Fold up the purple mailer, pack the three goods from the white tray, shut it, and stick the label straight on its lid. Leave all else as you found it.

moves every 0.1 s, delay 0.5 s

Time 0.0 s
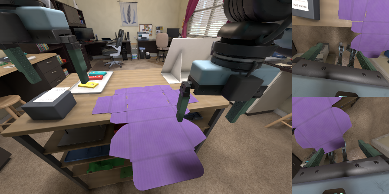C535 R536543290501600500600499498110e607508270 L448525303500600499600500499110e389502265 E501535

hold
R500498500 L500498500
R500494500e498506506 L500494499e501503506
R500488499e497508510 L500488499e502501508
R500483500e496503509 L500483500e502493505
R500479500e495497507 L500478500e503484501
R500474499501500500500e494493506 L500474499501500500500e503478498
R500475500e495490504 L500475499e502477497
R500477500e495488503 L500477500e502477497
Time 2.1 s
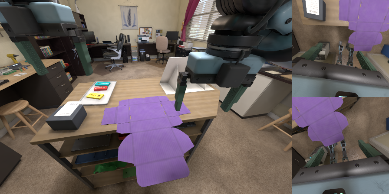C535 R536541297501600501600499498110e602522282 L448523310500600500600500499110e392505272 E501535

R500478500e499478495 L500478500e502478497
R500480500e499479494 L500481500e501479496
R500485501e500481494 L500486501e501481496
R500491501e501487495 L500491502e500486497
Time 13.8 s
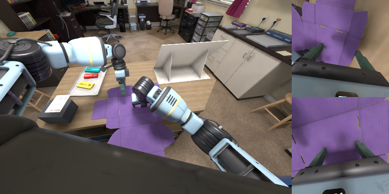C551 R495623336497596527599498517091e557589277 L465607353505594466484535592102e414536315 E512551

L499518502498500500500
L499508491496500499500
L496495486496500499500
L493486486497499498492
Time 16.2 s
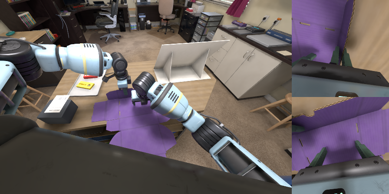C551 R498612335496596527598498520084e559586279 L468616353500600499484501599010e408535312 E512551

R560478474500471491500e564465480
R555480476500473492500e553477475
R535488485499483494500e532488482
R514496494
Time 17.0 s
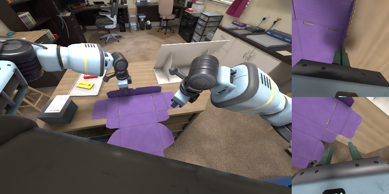C551 R539591318498596527560479577050e608559274 L467616353500600500484500599003e407535313 E512551

R512500497500493498500 L511501502500504500500
R533499493500482495500 L530501506500512500500
R550498489501474492494 L545500508500519500500
R554499487501471491500 L546500509501521500500
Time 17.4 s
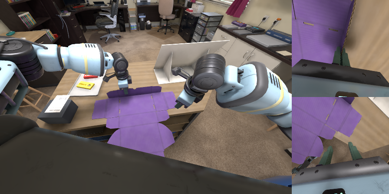C551 R540591317498596527559480578050e609559274 L468616353500600500484500599003e408535313 E512551

R551498488501471491500 L541500509501523500500e540504507
R544498489501474492500 L535501509501524500500e537504505
R532499492501481494500 L531501506500526500500e531504502
R515500496 L526501500500527499500
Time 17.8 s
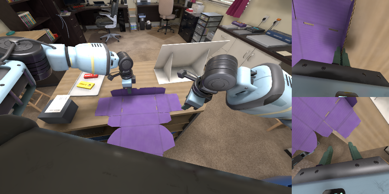C551 R552590314499596527539476589050e619557265 L478616355500600499499501600003e417536315 E512551

R504500500500498499500 L522500496501529500500
L518501491501529500500
L514501486500529500500
L512501481500528500500
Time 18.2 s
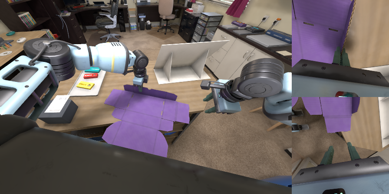C551 R570589310500596528504472596044e629554253 L492616358500600499530501595003e430538318 E512551

L512501476500528500500e501496500
L513501472500528500500e502495500
L516501469500529500500e505497500
L519501465500528500500e509499500
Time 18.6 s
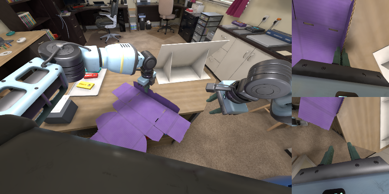C551 R572589310500596528500472596044e632553249 L502616355500600499571501570003e438540318 E512551

L524501461500528500500e514498499
L530501458500528500500e521499498
L534501461500527500500e527500497
L535501466500527500500
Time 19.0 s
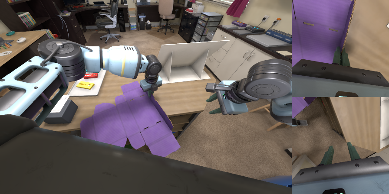C551 R572589310500596528500472596044e632553249 L508616343500600500594500535003e439538318 E512551

L530501471500527500500
L522501475500527499500
L513501480500527499500
L506501485499527499500e506500499
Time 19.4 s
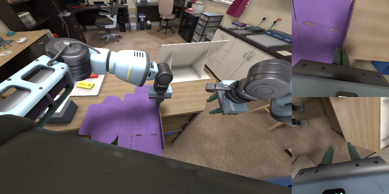C551 R572590310500596528500472596044e632554249 L520616326499600500600501493003e448538317 E512551

L498501493499526500500e498498500
R500500500 L490501500500526500500e490499502
L483501506500525500500e483500504
L478501509499523500500e479500504
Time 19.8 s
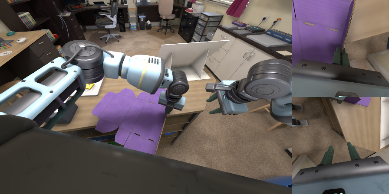C551 R572589310500596528500472596044e631553249 L529616316499600500591501459003e455539316 E512551

L475501512500522500500e476499504
L474501514500520500500e475498503
L476501513500518501510
L479501512502515501506
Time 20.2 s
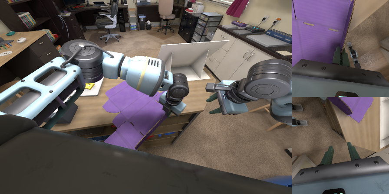C551 R572590310500596528500472596044e631554249 L527616314500600500564500424003e453538316 E512551

L486500507505510502523
L494498502508504503500
L500492497509501503527
L502480493508500503500
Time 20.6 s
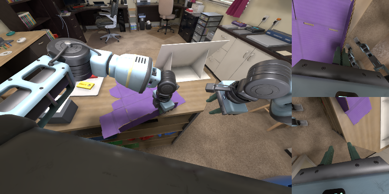C551 R572590310500596528500472596044e632554249 L516616320500600500538500408005e443538318 E512551

L503467491507500502500
L503457489506500502500e506469495
L503464491504499502500e505473495
L502482495
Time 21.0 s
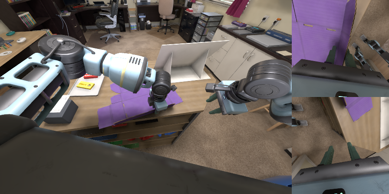C551 R572590310500596528500472596044e631554249 L513615321497599510529511405040e442535317 E512551

L501496499500500500500
hold
hold
B500498502
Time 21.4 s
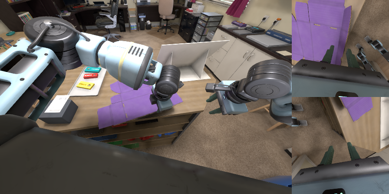C551 R572589310500596528500472596044e631553249 L514599317494598519529520407040e444523316 E512551

B501494508
B502487517
B504480526
B505474533
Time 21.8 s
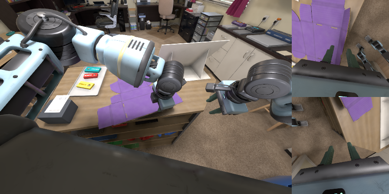C551 R572589310500596528500472596044e632553249 L514598316494598519529520407040e444523315 E512551

B506470539
B507468543
B508467545
B507466544
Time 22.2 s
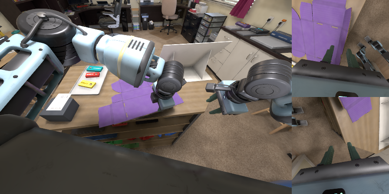C551 R572589310500596528500472596044e632553249 L514598317494598519529520407040e445523315 E512551

B507468542
B506471538
B505476532
B503482525
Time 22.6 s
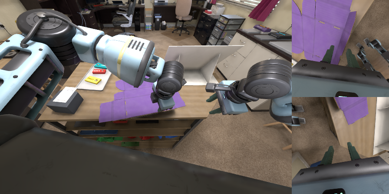C551 R572589310500596528500472596044e632553249 L514598317494598519529520407040e444523316 E512551

B502488516
B501495507
hold
hold
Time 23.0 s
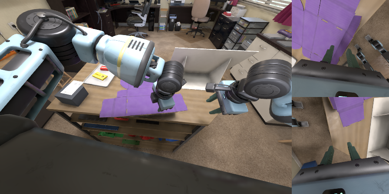C551 R572590310500596528500472596044e631553249 L514598317494598519529520407040e444523315 E512551

hold
hold
hold
R478505500502500500500 L486498501498489497496
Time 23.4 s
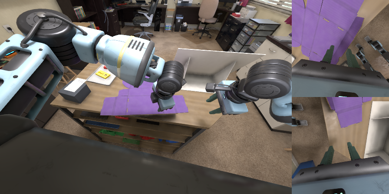C551 R571590310500596528500472596044e631553249 L514598317494598519529520407040e444523315 E512551

R455509499503499500500 L470495503496478494491
R444511499503498500500 L463494504494473492500
R446510499504499500500 L464494503494473492496
R447511498504499500500 L466495503495473492500e454499494
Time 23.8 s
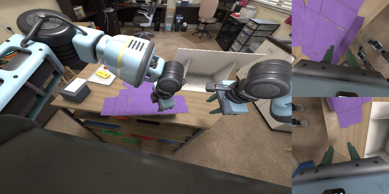C551 R572589310500596528500472596044e631553249 L514598317494598519529520407040e444523315 E512551

R447511498504499500500 L466494503495473493495
R447511499503499501500 L466494504494474493500
R447511499503499501500 L466495505494474493496
R450512501504499500500 L470495506495474493500
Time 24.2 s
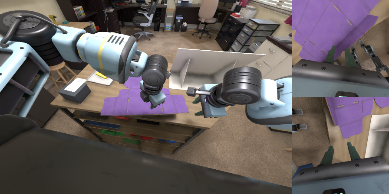C551 R554593309499595532498468595044e625557259 L503596318498599512558511419027e432523316 E512551

R457516503504499500500 L473495507495473492497
R473525507 L476496508495473492500e466503483
R488532512500499501486 L479497510494474493496
R497533515e498511497 L481497511494474493500
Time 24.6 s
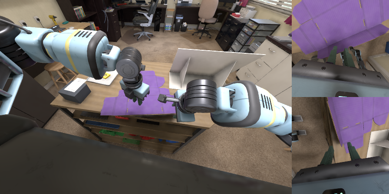C551 R528599309498593537497463593044e603564276 L486594319506600504588496452018e407525311 E512551

R500529514500500500471e499508497 L482497511495474493500
R500520509 L481497511495474493500
R499512504501500500484 L480496512495473492496
R500505502 L480497512495474492500
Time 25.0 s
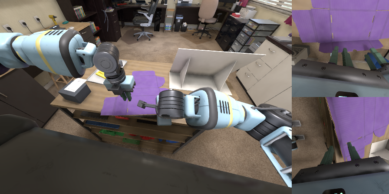C551 R516607311498591541496459591044e593568281 L476592322516599501598485486011e395526305 E512551

L481497512495474492495
L481497513495473493500
L482497512495475494500
L489498508497485496500
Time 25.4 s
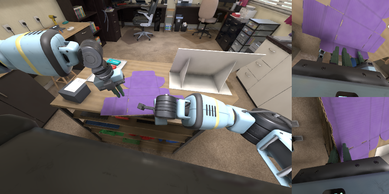C551 R515617316498591541496459591004e591572279 L467590328527596502591474531004e382530296 E512551

L496499503499495498500
L500500501
hold
R500501499 L500500501500499499500
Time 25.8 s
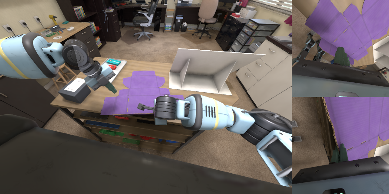C551 R515617317498591542496458591003e591572279 L460589333535593507572469562000e375532291 E512551

R501489499 L499500506497491495500
R501474498 L499500511494482490500e494502493
R500464499 L498500513492478487500e491503490
R500464499 L498501514492477485500e492505490
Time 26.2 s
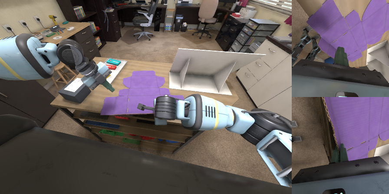C551 R515617317498591542496458591003e591572279 L458589334537593508565468569000e372533288 E512551

R502468499499501500500 L498503516492477485500
R504469500 L499503520491475484500
R505479499500503500500e502486504 L499511529487471479500
R506484499500505500500e503485504 L500516540484468475500
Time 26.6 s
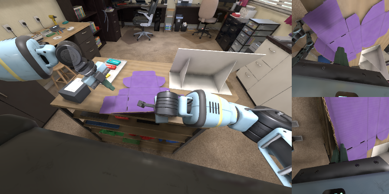C551 R515608316498591541496459591003e591568281 L457589338546588511545467583000e370534285 E512551

R506490500500505500500e503486503 L501522546484474478500
R505494501500504500500e504488501 L503525547488484483500
R504498500500503500500e502493500 L505527545493496489500
L506528542496505494500
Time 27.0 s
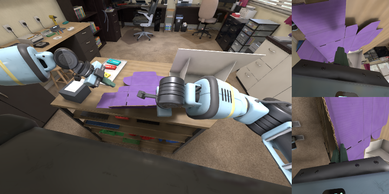C551 R517597316499591540497460591003e591563283 L457591345559579517509472596000e368537283 E512551

R501500499 L508529532498508495500
R501500500500501500500 L509528522499507495500
L508529512500505496500
L508528504501503496500e516529504
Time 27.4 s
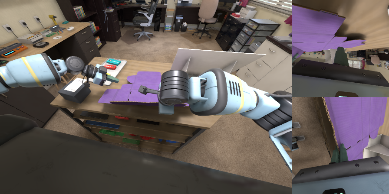C551 R519593316502591541504459591003e593556284 L457602366574563523473496596000e375546291 E512551

L505519500
hold
hold
hold
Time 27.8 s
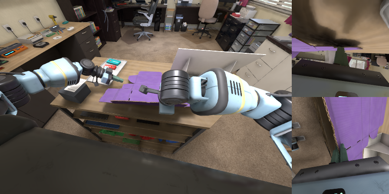C551 R519593316502591541505459591003e593556284 L460614376580558514483501599000e389558301 E512551

hold
hold
hold
R501501500
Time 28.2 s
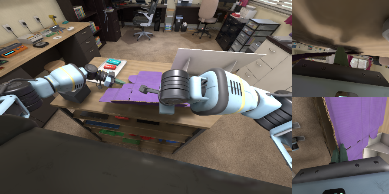C551 R519593315502591541505459591003e593556284 L462619376582556513484500599000e391563301 E512551

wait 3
R501500500 L515502501501507494500e518516505
L530504501501513489500e538529511
R502502500 L535507499500514489500e545528513
R501503499 L530503498500511491500e541518511
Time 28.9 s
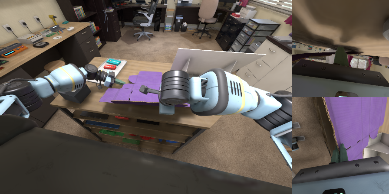C551 R519593315502591541505459591003e593557283 L462619376582556513484500599000e391563301 E512551

R500505498 L525501497500507494500e530512506
R499507498 L519500498501502497500
R499513497 L513501499
R499518496 L507500500
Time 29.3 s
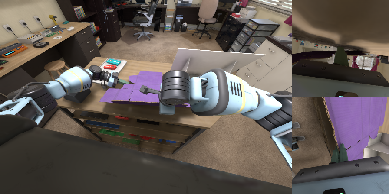C551 R520593315502591541505459591003e593557283 L471620376589546502498500600000e403571304 E512551

R499530495500498501500 L505499500
R499540495 L505500500
R498542496 L504500499
R499537497500499500519
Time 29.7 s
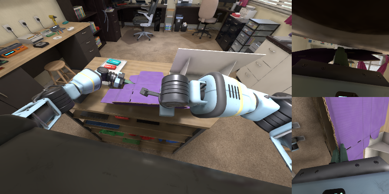C551 R520597315503591541506459591003e593559283 L480621376591541497504500600000e411575306 E512551

R499522498 L501500500
R500508499
hold
R501498500499499500510
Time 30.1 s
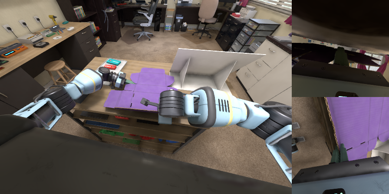C551 R520612313502591541506459591003e594567280 L481621376591541497504500600000e412575307 E512551

R500489495
R500477490500500500503
R499465485e499482507
R498460485500503501512
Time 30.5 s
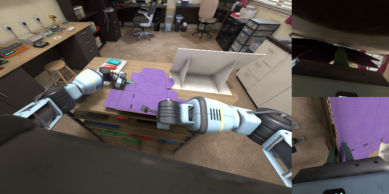C551 R520618312502591541505459591022e594570279 L482621376591541497504500600000e412575307 E512551

R496469498501518509500e496490505
R495483513502535517511e496496503
R494491524503544522500e493504502
R493493528504547524512e490514500
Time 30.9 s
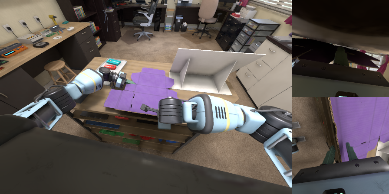C551 R520609308502591541505459591035e595566280 L482621376591541497504500600000e412575307 E512551

R494497528504549525500e487522498
R494501528504549525519
R495518531503546523500
R496533533503541521500
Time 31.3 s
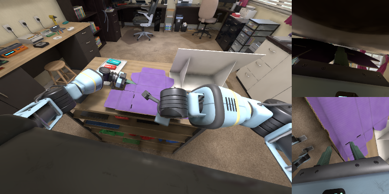C551 R518600311501590543542461582058e593564282 L482621376591541497504500600000e412575307 E512551

R498542523502527513500
R499542510502512506500e497521489
R499534502
R500525500
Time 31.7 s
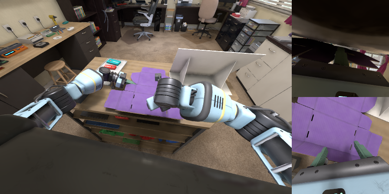C551 R515602325501588548597488521089e586575280 L482621376591541497504500600000e412575307 E512551

R500519500
R500517499500500500500
R500514499
hold
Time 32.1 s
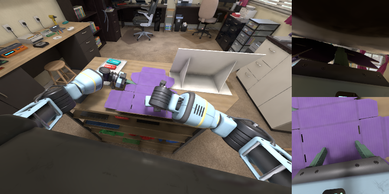C551 R514618331502587550600500496089e583585276 L482621376591541497504500600000e412575307 E512551

hold
hold
R500512498 L503486507502498490500
R500513498 L506475511507497481500
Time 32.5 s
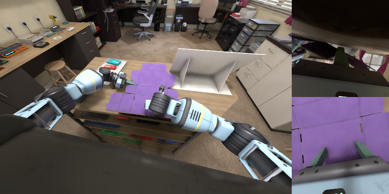C551 R514622332503586552600500495089e583587275 L482621376591541497504500600000e412575307 E512551

R499513498 L506470505519503480500e506516494
L504470495533511483500e506515494
L504475486542517487500e507507498
L506481481547520491500e509499503
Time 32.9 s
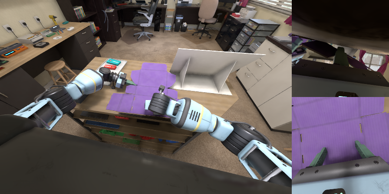C551 R514622332503585552600499495089e583587275 L482619376593537498503499600000e413576307 E512551

L509487477548523493500e512495506
L509493474547525493500e512494507
L507501471547526495500e507495505
L504506472544525499500e497497501
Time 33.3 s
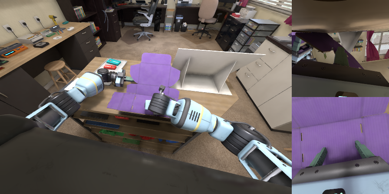C551 R515622332504585552600499494090e583587275 L484609376599516497509464593000e415581305 E512551

L502510473536519506500
L499513476528512513500
L496512478521504515500
L496514475512497516500
